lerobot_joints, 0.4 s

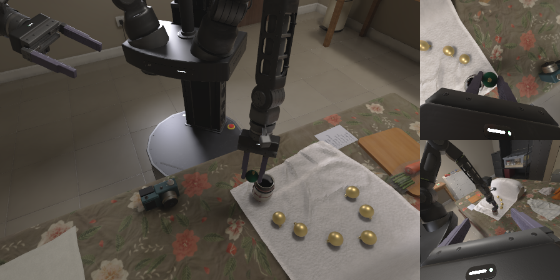R joints 47 32 54 100 21 67 79, 475 -45 485, -14 90 -41, 99 13 -4, 110. L joints 24 30 -15 121 24 4 121, 446 411 151, 31 1 -95, 5 -100 0, 39. Torso joints 499. Camera 897 462 798, -62 -26 -74, -36 93 -3
{"right_j1.pos": 47.1, "right_j2.pos": 32.5, "right_j3.pos": 53.7, "right_j4.pos": 100.5, "right_j5.pos": 21.3, "right_j6.pos": 67.3, "right_j7.pos": 79.1, "right_grip.pos": 100, "left_j1.pos": 23.9, "left_j2.pos": 29.8, "left_j3.pos": -14.7, "left_j4.pos": 120.8, "left_j5.pos": 24.3, "left_j6.pos": 3.7, "left_j7.pos": 120.6, "left_grip.pos": 35, "t1.pos": 499.4}

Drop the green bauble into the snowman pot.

{"right_j1.pos": 47.1, "right_j2.pos": 32.5, "right_j3.pos": 53.7, "right_j4.pos": 100.4, "right_j5.pos": 21.3, "right_j6.pos": 67.3, "right_j7.pos": 79.1, "right_grip.pos": 100, "left_j1.pos": 40.8, "left_j2.pos": 30.9, "left_j3.pos": -5.0, "left_j4.pos": 120.4, "left_j5.pos": 22.8, "left_j6.pos": 1.3, "left_j7.pos": 114.2, "left_grip.pos": 33, "t1.pos": 499.4}
